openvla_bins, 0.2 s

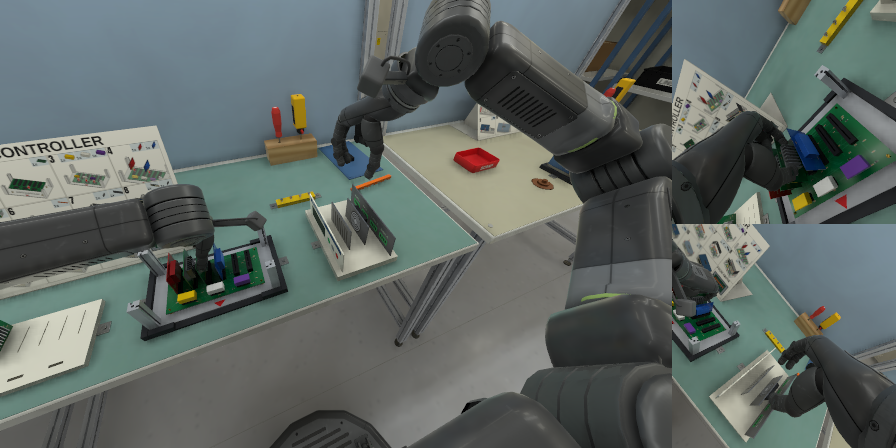R 37 -108 440, -2 71 70, -68 -53 51, 46, tips 15 16 124, 24 77 125, 6 78 125, -10 40 66, -21 40 60. L -284 67 518, -28 75 60, 34 66 -67, 21, tips 15 -22 124, 16 -70 125, 6 -45 63, -10 -43 56, -22 -42 51. Base. Camera 502, 2 -71 -70

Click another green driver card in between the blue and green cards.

128 128 128 128 128 128 121 128 128 128 128 128 128 128 128 128 128 128 128 128 128 128 128 127 127 121 130 126 15 128 128 128 128 128 128 128 128 128 128 128 128 128 128 128 128 128 128
